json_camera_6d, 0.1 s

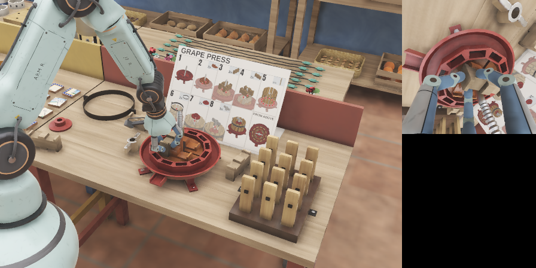R -112 33 1409, 10 64 77, 42 -72 55, 27, tips 0 -17 145, 22 11 147, -21 10 147. Base. Camera 946, 2 -82 -58
{"arm": {"position": [-0.112, 0.033, 1.409], "rotation": [-0.901, -0.270, 0.341, 0.423, -0.723, 0.546], "gripper": 0.027, "thumb": [0.000, -0.017, 0.145], "index": [0.022, 0.011, 0.147], "middle": [-0.021, 0.010, 0.147]}, "base": [0.000, 0.000, 0.000]}

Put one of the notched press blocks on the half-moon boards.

{"arm": {"position": [-0.112, 0.027, 1.405], "rotation": [-0.900, -0.270, 0.341, 0.424, -0.723, 0.546], "gripper": 0.034, "thumb": [0.000, -0.020, 0.145], "index": [0.025, 0.013, 0.147], "middle": [-0.024, 0.012, 0.147]}, "base": [0.000, 0.000, 0.000]}
